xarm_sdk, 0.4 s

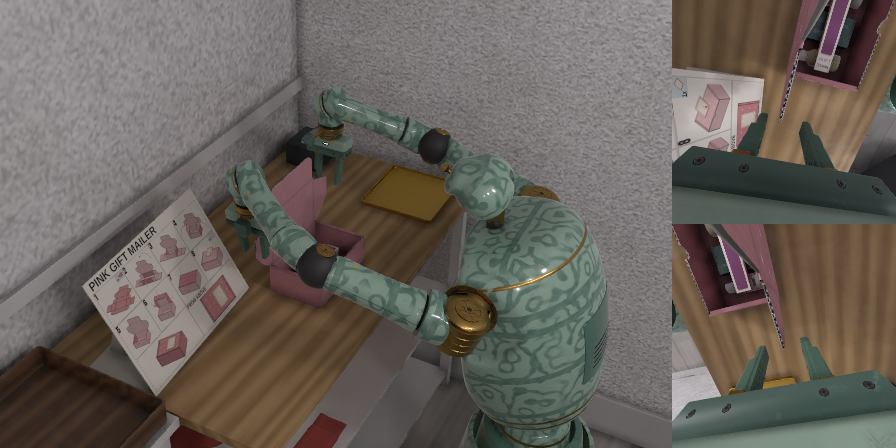R 684 -190 981, 0 10 -99, 100 0 0, 45. L 680 172 977, 0 -11 -99, -100 0 0, 45. Base. Camera -323 1626 2276, 39 -72 -57, -88 -48 1
right.set_servo_cartesian([684.5, -190.3, 980.7, -179.9, -5.8, 90.0])
right.set_gripper_position(351)
left.set_servo_cartesian([679.8, 172.1, 977.1, -179.9, -6.5, -90.2])
left.set_gripper_position(351)
base.move(0.0, 0.0, 0.0)

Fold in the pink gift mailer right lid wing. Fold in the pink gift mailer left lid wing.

right.set_servo_cartesian([685.2, -164.9, 977.7, -179.9, -5.7, 89.9])
right.set_gripper_position(174)
left.set_servo_cartesian([684.2, 148.1, 975.4, -179.8, -6.5, -90.2])
left.set_gripper_position(132)
base.move(0.1, 0.0, 0.0)
